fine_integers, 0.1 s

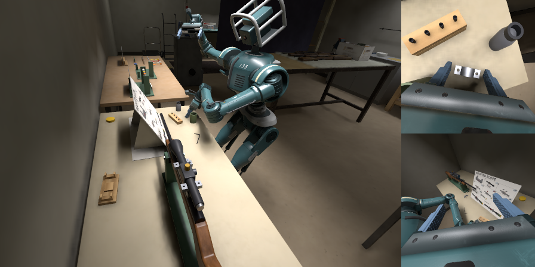R 343 -219 472, 46 81 -36, 85 -52 -8, 110. L 353 -144 15, 42 -23 -88, -47 -88 0, 74. Base. Camera 699 972 629, -31 -77 -55, -94 33 7
34272,-21884,47201,-19338,-10156,-12574,11000,35282,-14386,1533,28448,-7080,7290,7382,0,0,0

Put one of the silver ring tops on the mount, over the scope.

34327,-21912,47164,-19342,-10149,-12566,11000,35368,-14434,1334,28448,-7079,7289,3383,5,-7,-1
